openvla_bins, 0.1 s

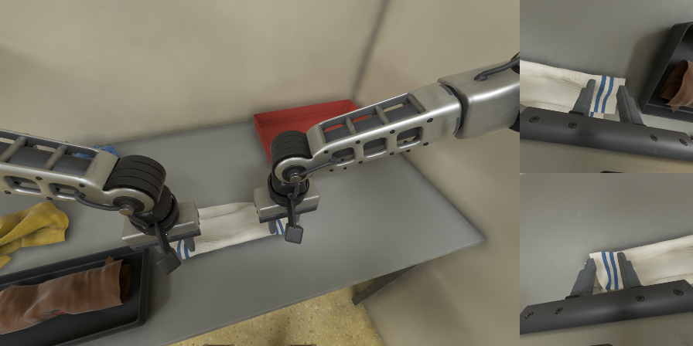R 48 113 483, 1 66 76, -97 19 -16, 35. L -163 152 449, 0 66 75, -97 19 -17, 35. Base. Head 0 49. Camera 487, 0 -66 -75

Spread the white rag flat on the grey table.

128 131 134 128 128 128 81 127 132 133 128 128 128 81 128 128 128 128 128
